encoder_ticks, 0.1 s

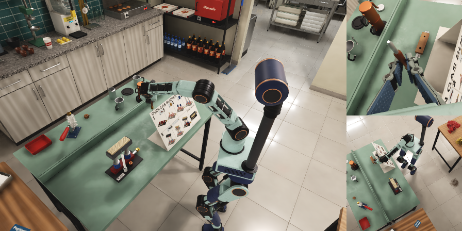R joints -32 34 -41 87 -20 55 -95, 609 -143 262, 16 -63 -76, -97 -24 -2, 11. Torso joints 370. Base. Camera 124 978 1199, 21 -72 -66, -96 -29 1
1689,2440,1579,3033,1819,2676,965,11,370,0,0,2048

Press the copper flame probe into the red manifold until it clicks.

1623,2380,1587,3068,1785,2669,934,0,370,0,0,2048
